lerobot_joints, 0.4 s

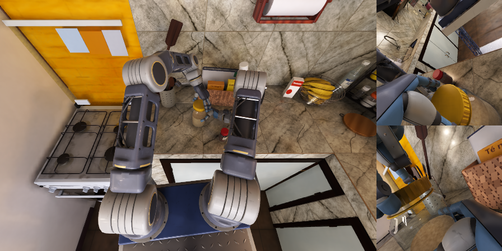R joints 21 68 -6 99 -86 -87 96, 684 -130 77, -17 97 -18, 98 17 1, 81, tips 12 -12 102, 17 85 106, 3 79 106, -10 80 103. L joints -8 56 24 68 13 77 -121, 677 -133 160, 0 1 -100, 79 62 1, 81, tips 13 11 103, 20 -89 104, 6 -90 106, -9 -34 55. Torso joints 680. Camera 135 -8 741, 58 -6 -81, -11 -99 0
{"right_j1.pos": 21.1, "right_j2.pos": 68.0, "right_j3.pos": -5.8, "right_j4.pos": 99.4, "right_j5.pos": -86.4, "right_j6.pos": -86.5, "right_j7.pos": 96.5, "right_grip.pos": 100, "right_thumb_x.pos": 12.5, "right_thumb_y.pos": -12.1, "right_thumb_z.pos": 101.7, "right_index_x.pos": 16.9, "right_index_y.pos": 85.1, "right_index_z.pos": 105.5, "right_middle_x.pos": 3.4, "right_middle_y.pos": 78.9, "right_middle_z.pos": 105.6, "right_ring_x.pos": -10.4, "right_ring_y.pos": 79.8, "right_ring_z.pos": 102.8, "left_j1.pos": -8.2, "left_j2.pos": 55.6, "left_j3.pos": 24.1, "left_j4.pos": 67.8, "left_j5.pos": 12.8, "left_j6.pos": 76.8, "left_j7.pos": -121.2, "left_grip.pos": 100, "left_thumb_x.pos": 12.8, "left_thumb_y.pos": 10.7, "left_thumb_z.pos": 102.8, "left_index_x.pos": 20.1, "left_index_y.pos": -89.3, "left_index_z.pos": 104.2, "left_middle_x.pos": 5.7, "left_middle_y.pos": -89.9, "left_middle_z.pos": 105.5, "left_ring_x.pos": -8.6, "left_ring_y.pos": -33.8, "left_ring_z.pos": 55.1, "t1.pos": 680.1}

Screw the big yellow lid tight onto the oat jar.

{"right_j1.pos": 21.0, "right_j2.pos": 68.0, "right_j3.pos": -5.9, "right_j4.pos": 99.4, "right_j5.pos": -86.4, "right_j6.pos": -86.4, "right_j7.pos": 96.6, "right_grip.pos": 83, "right_thumb_x.pos": 10.5, "right_thumb_y.pos": -6.1, "right_thumb_z.pos": 102.7, "right_index_x.pos": 17.9, "right_index_y.pos": 78.1, "right_index_z.pos": 107.5, "right_middle_x.pos": 3.4, "right_middle_y.pos": 71.2, "right_middle_z.pos": 105.5, "right_ring_x.pos": -10.4, "right_ring_y.pos": 77.6, "right_ring_z.pos": 103.0, "left_j1.pos": -3.1, "left_j2.pos": 42.7, "left_j3.pos": 22.4, "left_j4.pos": 94.2, "left_j5.pos": 33.3, "left_j6.pos": 38.6, "left_j7.pos": -98.7, "left_grip.pos": 100, "left_thumb_x.pos": 13.3, "left_thumb_y.pos": 10.8, "left_thumb_z.pos": 103.3, "left_index_x.pos": 20.0, "left_index_y.pos": -90.0, "left_index_z.pos": 104.5, "left_middle_x.pos": 5.9, "left_middle_y.pos": -90.7, "left_middle_z.pos": 105.3, "left_ring_x.pos": -8.6, "left_ring_y.pos": -33.7, "left_ring_z.pos": 54.7, "t1.pos": 680.3}
